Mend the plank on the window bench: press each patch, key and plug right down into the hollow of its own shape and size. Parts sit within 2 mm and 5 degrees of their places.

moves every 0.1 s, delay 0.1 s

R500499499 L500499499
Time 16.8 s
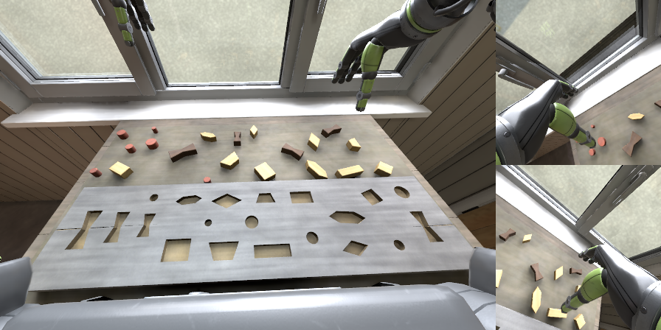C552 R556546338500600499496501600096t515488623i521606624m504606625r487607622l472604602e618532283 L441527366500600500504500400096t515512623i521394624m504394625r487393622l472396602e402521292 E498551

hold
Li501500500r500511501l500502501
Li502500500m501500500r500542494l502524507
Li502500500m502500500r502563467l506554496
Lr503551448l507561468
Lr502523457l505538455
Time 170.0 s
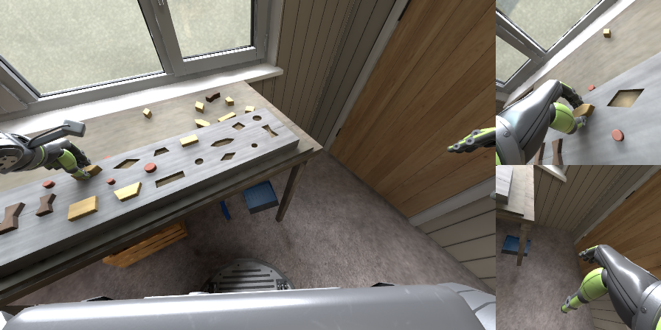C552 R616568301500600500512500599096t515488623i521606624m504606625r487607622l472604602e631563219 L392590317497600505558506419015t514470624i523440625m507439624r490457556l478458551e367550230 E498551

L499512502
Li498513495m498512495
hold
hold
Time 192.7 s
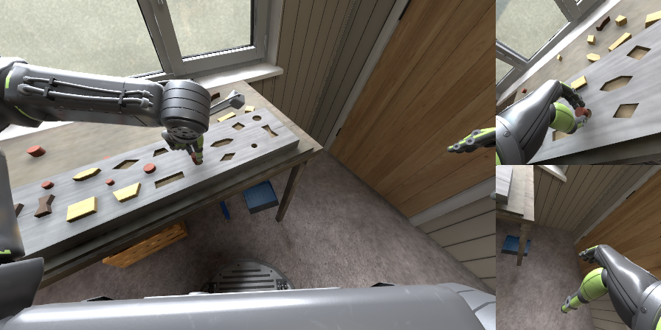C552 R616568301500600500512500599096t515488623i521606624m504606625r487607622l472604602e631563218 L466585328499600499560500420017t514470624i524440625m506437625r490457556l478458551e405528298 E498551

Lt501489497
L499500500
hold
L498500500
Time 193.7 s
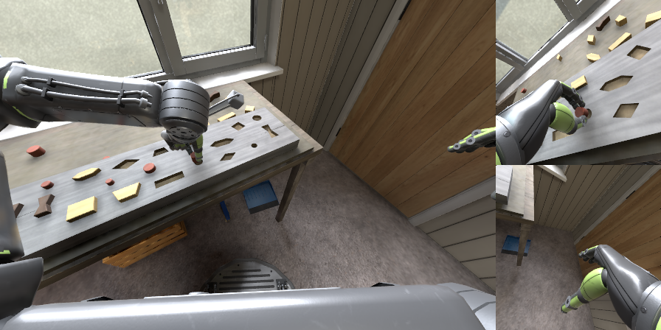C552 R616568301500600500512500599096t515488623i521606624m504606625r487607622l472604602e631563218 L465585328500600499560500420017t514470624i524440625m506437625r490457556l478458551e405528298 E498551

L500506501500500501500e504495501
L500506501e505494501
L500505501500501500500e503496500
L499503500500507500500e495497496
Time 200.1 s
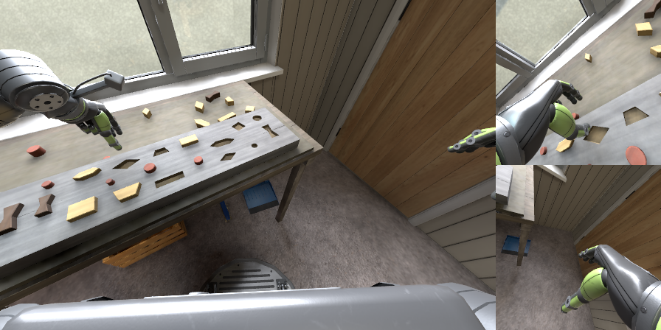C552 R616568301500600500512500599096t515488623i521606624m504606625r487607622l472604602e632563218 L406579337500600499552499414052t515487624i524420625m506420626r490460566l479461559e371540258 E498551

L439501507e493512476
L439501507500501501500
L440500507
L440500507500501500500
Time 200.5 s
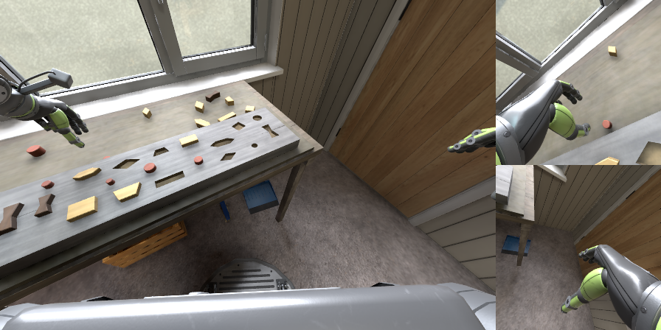C552 R616568301500600500512500599096t515488623i521606624m504606625r487607622l472604602e632563218 L379579340500600499551499414052t515487624i524420625m506420626r490460566l479461559e368545248 E498551

L439500507
L439501507
L440501507501501501500
L443501507
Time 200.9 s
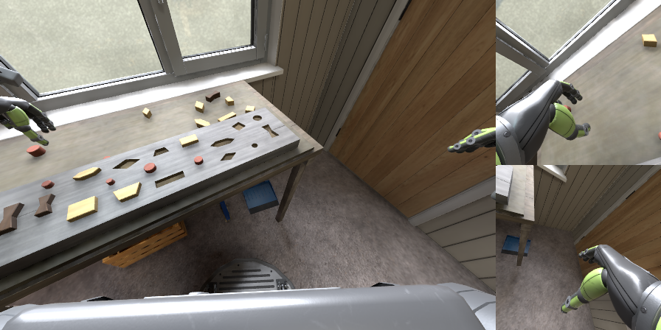C552 R616568301500600500512500599096t515488623i521606624m504606625r487607622l472604602e632563218 L352580342501600499550499414052t515487624i524420625m506420626r490460566l479461559e368547247 E498551

L446503507e504493517
L454508506500501501500e505492518
L464513505e504497519
L478516504
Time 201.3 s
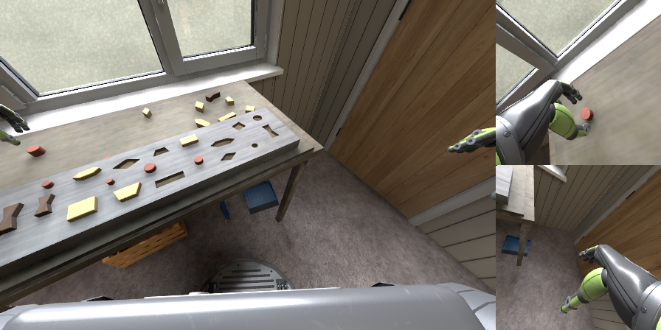C552 R616568301500600500512500599096t515488623i521606624m504606625r487607622l472604602e632563218 L330583344500600500549500413052t515487624i524420625m506420626r490460566l479461559e370545253 E498551

L491516503
L498511501
L500506501
hold
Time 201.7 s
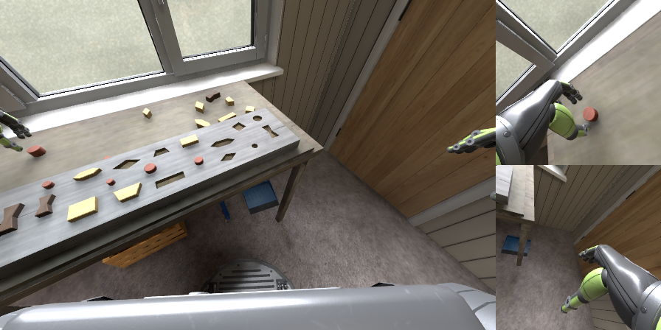C552 R616568301500600500512500599096t515488623i521606624m504606625r487607622l472604602e632563218 L325589345500600500549500413052t515487624i524420625m506420626r490460566l479461559e370546256 E498551

L501500501
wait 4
L501499501
L502499501
hold
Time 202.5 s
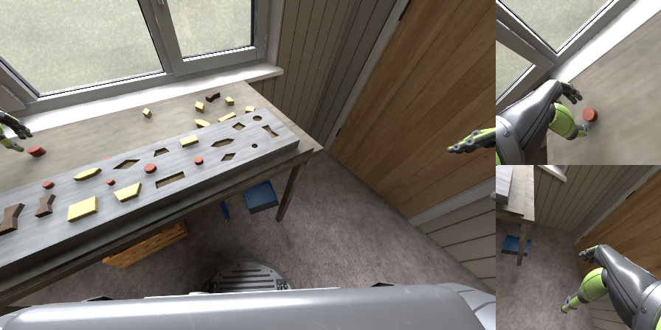C552 R616568301500600500512500599096t515488623i521606624m504606625r487607622l472604602e632563218 L325590345500600500549500413052t515487624i524420625m506420626r490460566l479461559e370546257 E498551

hold
hold
L500505500t500489500i500512500m500513499
L501512500
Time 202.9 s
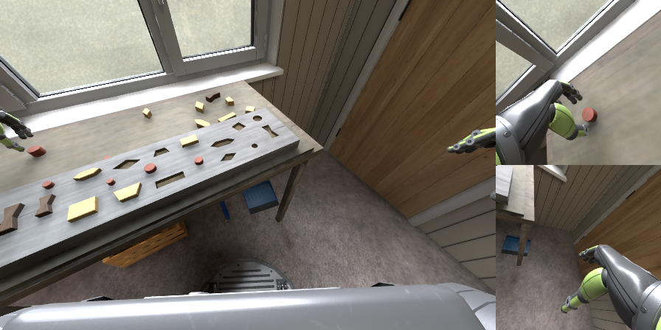C552 R616568301500600500512500599096t515488623i521606624m504606625r487607622l472604602e632563218 L326590345499600500549500413051t515486624i524420625m506420626r490460566l479461559e370546256 E498551

L501515500t500489501i500512500m500512500
L500515500t500498500i500505500
L500513500t500497500
L500509500i500502499m500501499
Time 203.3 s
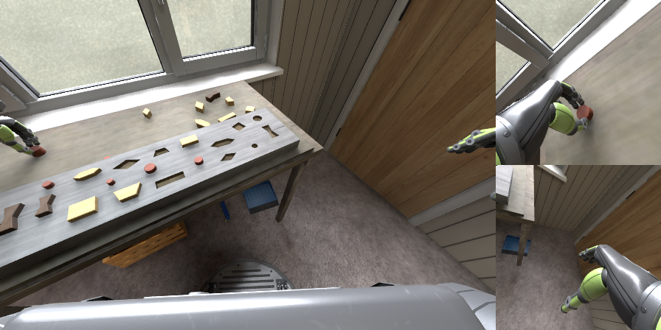C552 R616568301500600500512500599096t515488623i521606624m504606625r487607622l472604602e632563218 L326596345500600500549500413027t515475625i524434625m506434626r490460566l479461559e370548256 E498551

Lt501492499i499504499m500503499r500500499l500500499
L500506500r500500498l500500498
Lt501492498r500500497
Ll500500498
L499501501500500500500
hold
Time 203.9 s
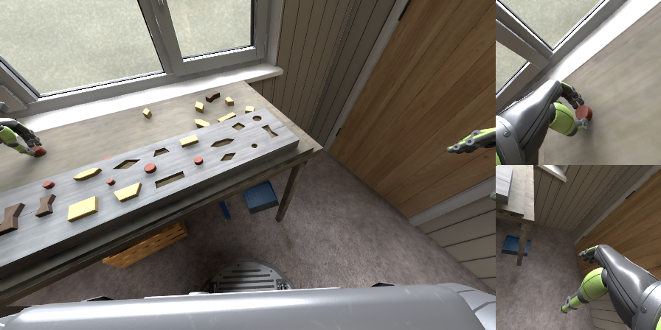C552 R616568301500600500512500599096t515488623i521606624m504606625r487607622l472604602e631563218 L326597346499600501549501413027t515476624i524434625m506434625r490460563l479461557e370549256 E498551

hold
hold
Lr500499499
L500500501
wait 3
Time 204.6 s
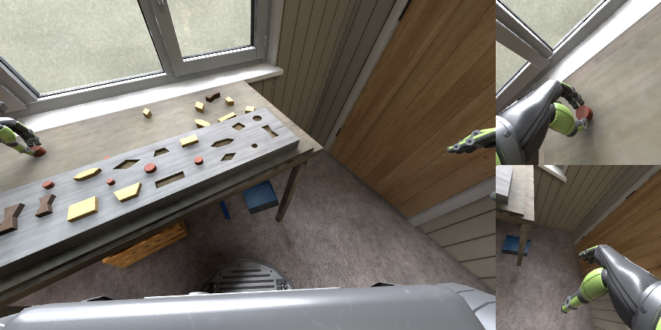C552 R616568301500600500512500599096t515488623i521606624m504606625r487607622l472604602e632563218 L326596346499600501549501413026t515476624i524434625m506435625r490459562l479461556e370549256 E498551

hold
L500500501
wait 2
Lt501493499i500503499
Lt500497500i500501500m500501500
Lt500501500i500499500m500499500
Lt500503500i500497500m500497500
Lt500505500i500495500m500495500
Lt500512500i500487500m500485500r500500502l500500501
Lt500509500m500488500l500500502
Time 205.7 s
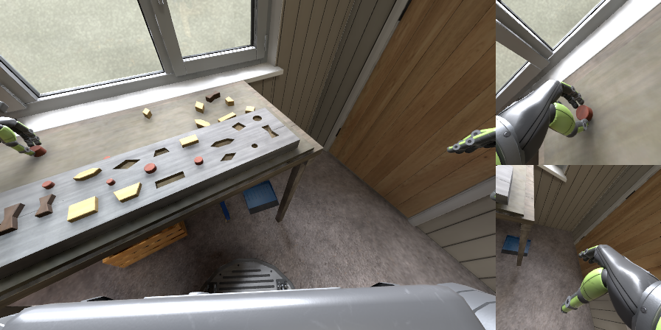C552 R616568301500600500512500599096t515488623i521606624m504606625r487607622l472604602e632563218 L326597346499600501549501413032t515479624i524431625m506432625r490459562l479461556e370549256 E498551

Lt500505500
Li500498500r500500502l500500502
hold
hold
L500499499r500501501
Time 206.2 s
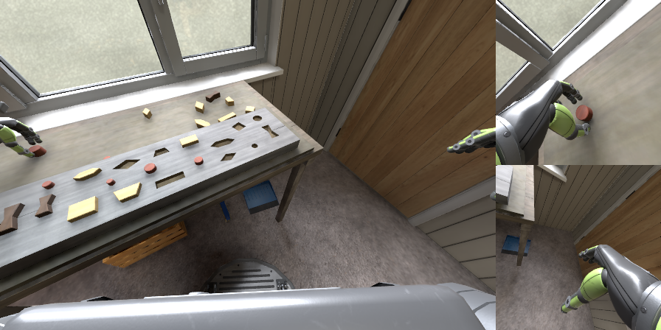C552 R616568301500600500512500599096t515488623i521606624m504606625r487607622l472604602e632563218 L326597346499600501549501413052t515487624i524420625m506420625r491459565l478461559e370549256 E498551

L500498498499500500500
L501491499
L501483501
L501479501
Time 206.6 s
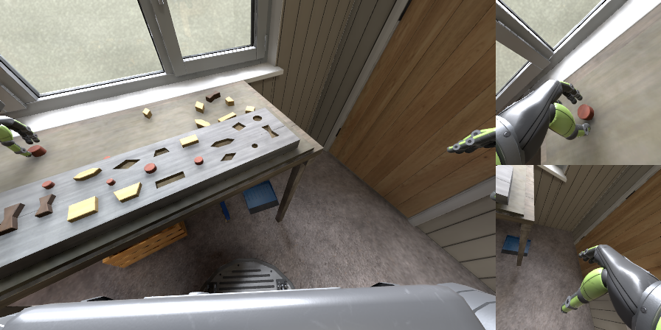C552 R616568301500600500512500599096t515488623i521606624m504606625r487607622l472604602e632563218 L326594345499600500549500413052t515487624i524420625m506420625r491460566l478461559e370548256 E498551

L501479500
L500483500
L500488500
L501494501
